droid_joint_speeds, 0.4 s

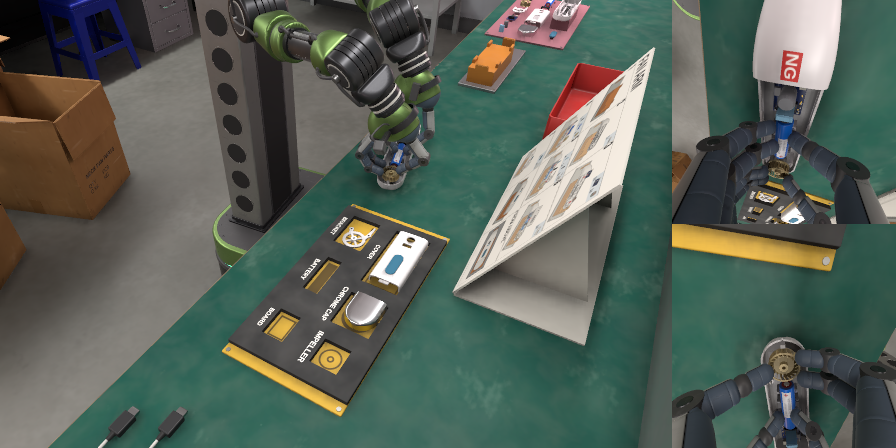R joints 31 -9 110 29 -72 141, 422 -353 27, -1 10 -100, -99 -14 0, 20, tips 0 -18 128, 12 19 131, -12 19 131. L joints -57 22 73 -26 -69 -103, 413 -274 37, -7 -30 -95, 98 15 -12, 10, tips 0 13 144, 12 -17 146, -12 -12 145. Torso joints 609. Base. Camera 676 -1121 603, -33 68 -66, 90 43 0

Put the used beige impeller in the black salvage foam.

[0.00, 0.01, 0.06, -0.01, -0.06, 0.03, 0.96, 0.000, 0.002, -0.003, 0.000, -0.002, -0.001, 0.000, -0.002, -0.001, 0.00, 0.00, 0.04, 0.01, -0.03, -0.02, 1.00, 0.000, 0.000, 0.000, 0.000, 0.000, 0.000, 0.000, 0.000, 0.000, 0.000, 0.000, 0.000, 0.000]
